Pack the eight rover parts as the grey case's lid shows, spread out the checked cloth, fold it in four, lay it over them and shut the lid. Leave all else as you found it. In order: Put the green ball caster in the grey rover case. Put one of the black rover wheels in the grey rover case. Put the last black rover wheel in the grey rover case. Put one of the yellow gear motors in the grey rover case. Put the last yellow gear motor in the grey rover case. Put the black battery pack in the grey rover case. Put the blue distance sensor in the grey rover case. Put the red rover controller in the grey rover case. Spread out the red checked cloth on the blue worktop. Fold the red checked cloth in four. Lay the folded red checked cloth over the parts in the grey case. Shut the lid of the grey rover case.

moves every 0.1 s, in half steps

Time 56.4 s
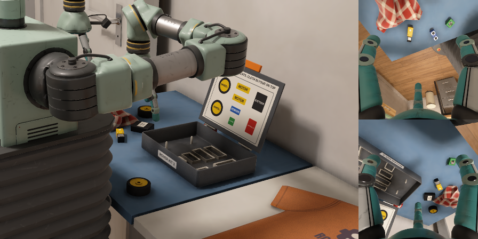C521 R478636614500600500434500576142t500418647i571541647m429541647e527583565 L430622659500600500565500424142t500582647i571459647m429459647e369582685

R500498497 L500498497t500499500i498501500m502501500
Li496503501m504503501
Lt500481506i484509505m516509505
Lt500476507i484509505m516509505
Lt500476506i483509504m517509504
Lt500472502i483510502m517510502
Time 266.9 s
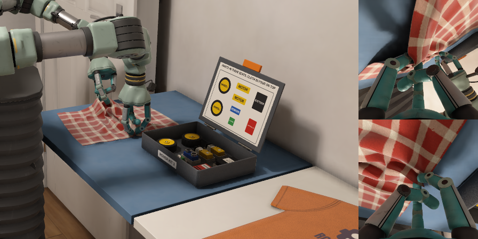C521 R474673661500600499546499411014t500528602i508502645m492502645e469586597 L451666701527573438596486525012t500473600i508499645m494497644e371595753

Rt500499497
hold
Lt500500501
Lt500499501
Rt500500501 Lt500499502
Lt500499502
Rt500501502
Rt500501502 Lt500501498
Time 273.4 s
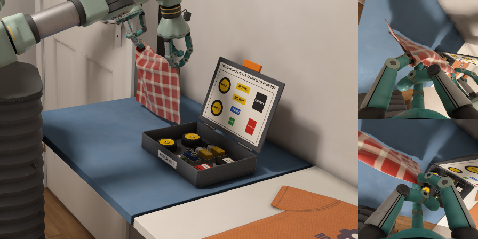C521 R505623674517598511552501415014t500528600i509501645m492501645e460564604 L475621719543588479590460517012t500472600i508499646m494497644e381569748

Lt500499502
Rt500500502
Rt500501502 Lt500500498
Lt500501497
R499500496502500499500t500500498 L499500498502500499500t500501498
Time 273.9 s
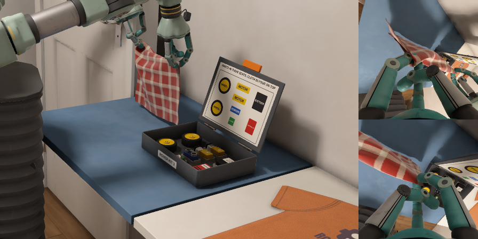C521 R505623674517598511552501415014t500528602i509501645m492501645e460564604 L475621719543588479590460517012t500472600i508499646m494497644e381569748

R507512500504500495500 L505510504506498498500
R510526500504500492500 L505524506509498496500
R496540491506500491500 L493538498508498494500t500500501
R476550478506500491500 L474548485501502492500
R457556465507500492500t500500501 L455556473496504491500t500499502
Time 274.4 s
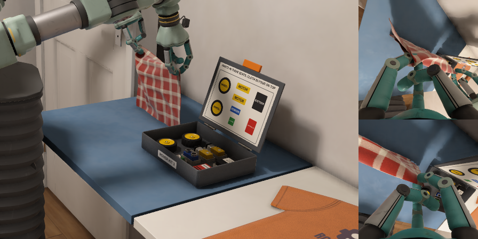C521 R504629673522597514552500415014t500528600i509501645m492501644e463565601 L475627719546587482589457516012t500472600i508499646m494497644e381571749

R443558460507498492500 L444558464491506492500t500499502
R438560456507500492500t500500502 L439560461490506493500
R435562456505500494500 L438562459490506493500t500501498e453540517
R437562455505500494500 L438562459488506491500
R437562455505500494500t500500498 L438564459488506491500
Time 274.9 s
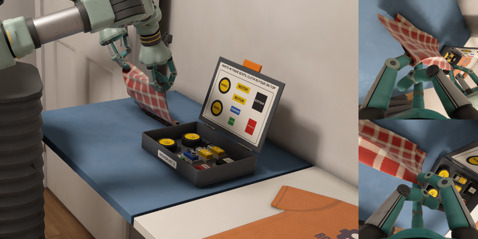C521 R494641666527595517553501415014t500528602i509501645m492501644e468565589 L464639712550583474587453516012t500472600i508499646m494497644e371579753

R437562455505500494500 L436562457488506491500
R437562455505500494500 L436562457488506491500
R437562455505500494500 L436562457488506491500
R437562455505500494500 L438562459488506491500t500499501
R438564456505500494500t500500501 L438562459491506492500t500499502
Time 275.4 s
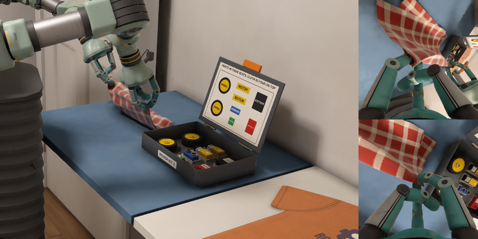C521 R482653658531593520553501415014t500528600i509501645m492501644e470567582 L452651704553578467585449516012t500472600i508499646m494497644e361587755

R438562456505500494500 L438562459491506492500t500499502
R438562456505500494500t500500502 L436562457490506493500
R438562456505500494500t500500502 L438562459488508491500t500501498
R439560458505500494500 L440558459488506491500
R443554460505500494500t500500498 L443554463491506492500
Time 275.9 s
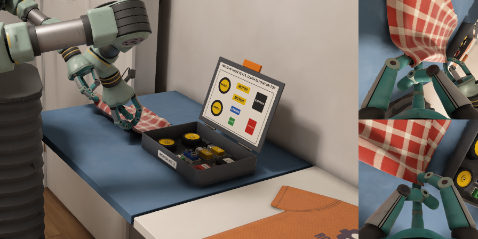C521 R471664650535591523553502415014t500528602i509501645m492501644e472573581 L441663697556572460582446516012t500473600i508499646m494497644e353594755

R448544464 L448544464494504495500
R453534467502500496500 L453534467
R459526471 L457526469t500500501
R463522473 L463520473t500499501
R473514480t500500501 L473512480t500499502
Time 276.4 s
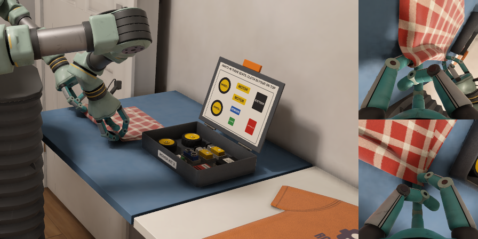C521 R463671645537590525553501415014t500528600i509501645m492501644e473578582 L433670692556571457582445516012t500472601i508499646m494497644e349598755

Lt500499502
Rt500500502
Rt500500502 Lt500501498
hold
Rt500500498
L498498497i499497501m491494502
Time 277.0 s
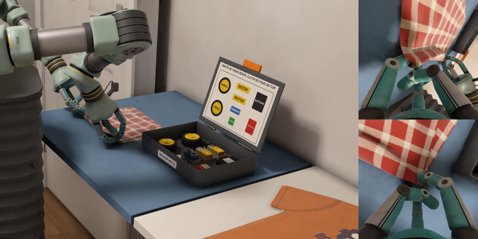C521 R462672644537590524553501415014t500528602i509501645m492501644e473579582 L432670691556571457582445516012t500473600i508499646m494497644e348599755

Lm494496500
Li499497501m493496500
Lt500499501m492495500
Rt500500501 Lt500499502m491494501
Lt500499502m490494502
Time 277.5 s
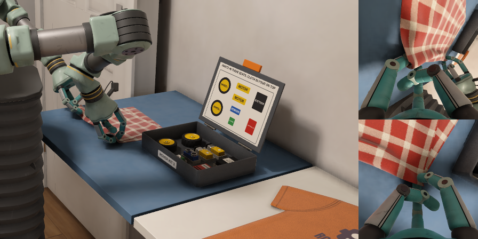C521 R462672644537590524553501415014t500528600i509501645m492501644e473579582 L432670691556571457582445516021t500472601i507496647m483490645e348599755

Rt500500502 Lm489494502
Rt500500502 Lt500501498m489494501
Lm491495501
Rt500500498
hold
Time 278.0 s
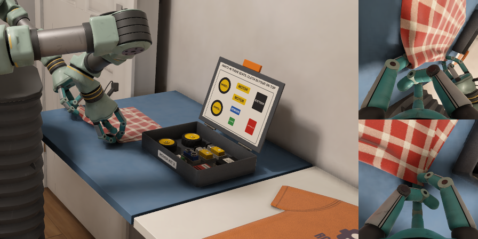C521 R462672644537590524553501415014t500528602i509501645m492501644e473579582 L432670691556571457582445516031t500473600i507496647m470483647e348599755

hold
Lt500499501
hold
Rt500500501 Lt500499502
Ri507508501m498505502 Lt500500502
Rt500500502i505507500
Rt500500502i506507500 Lt500500501
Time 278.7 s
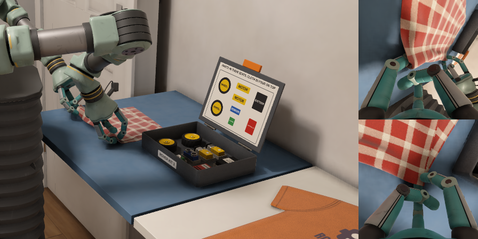C521 R462672644537590524553501415019t500528601i513507645m491505646e473579582 L432670691556571457582445516032t500472602i507496647m469482647e348599755

Ri509506501
Rt500500498i510506502
Ri509505502
hold
Ri503502500
hold
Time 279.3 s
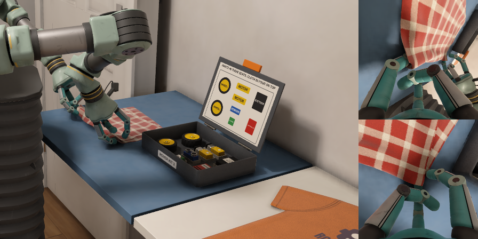C521 R462672644537590524553501415029t500528600i524514646m490506646e473579582 L432670691556571457582445516032t500472602i507496647m469482647e348599755

Rt500500501
hold
Rt500500501
Rt500500502
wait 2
R492496493 L489498508
R487492489 L481500521
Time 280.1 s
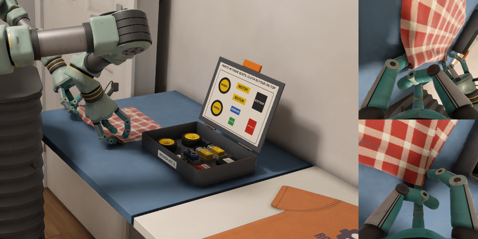C521 R462672644537590524553501415029t500528602i524514646m490506646e473579582 L432670691556571457582445516032t500472602i507496647m469482647e348599755

R483478487 L472500533
R484462489 L468500538
R490446493 L464494542
R497438500501504502500 L464484542
R512442516502514506500 L471460534
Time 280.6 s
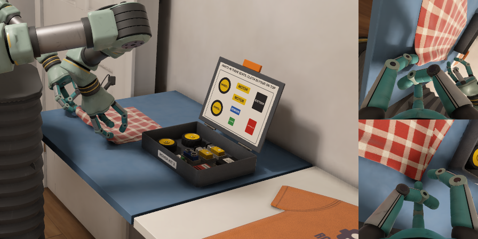C521 R460666643537590524552502415029t500528603i524514646m490506646e472574581 L426670699556571457582445516032t500472603i507496647m469482647e338597754

R527454533506526511500 L481438524501500502500
R542472554507540517500 L506432515504492512500
R554486567510550520500 L533440511506482525500
R563496575511556522500 L560462508511470539500
R567500580511558522500 L580482508516460548500
